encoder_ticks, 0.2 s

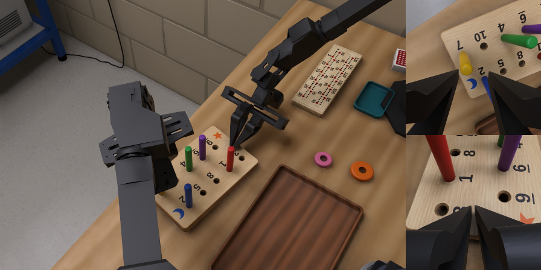R joints 34 21 115 75 37 64, 377 -116 30, 4 72 -69, 100 -3 3, 3. L joints 45 40 48 7 88 -169, 433 62 130, -4 -13 -99, -56 -82 13, 27. Camera 132 341 771, 34 -48 -81, -82 -58 -1
2433,2287,3359,2900,2466,2781,3,2560,2504,2589,2128,3054,121,27

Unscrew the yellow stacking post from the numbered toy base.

2433,2287,3359,2900,2466,2781,3,2583,2525,2567,2059,3072,100,27
